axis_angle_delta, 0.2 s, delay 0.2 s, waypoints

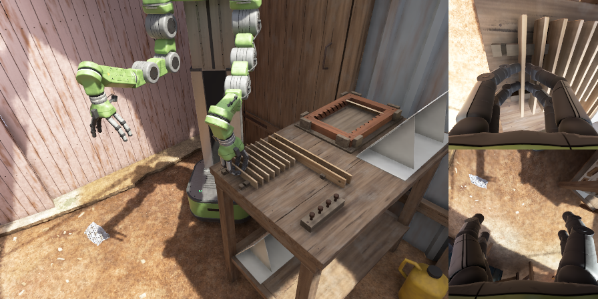R 542 -322 140, 0 0 -100, 15 99 0, 126, tips 18 -74 147, 18 74 147, -18 74 147, -18 -74 147. L 602 199 38, -18 18 -97, -68 69 26, 2, tips 19 7 147, 18 -11 146, -18 -10 146, -18 8 146. Base. Camera 1407 313 722, -79 -16 -59, -15 99 -7

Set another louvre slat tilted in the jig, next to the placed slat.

right position: 0.0 0.0 0.0
left position: -0.1 0.2 2.2; rotation: -0.01 0.01 1.00 0.5; gripper: 0.0; thumb: 0.0 -2.8 -1.9; index: 0.0 4.0 -2.8; middle: 0.0 3.8 -2.6; ring: 0.0 -3.8 -2.8
base: 0.0 0.0 0.0
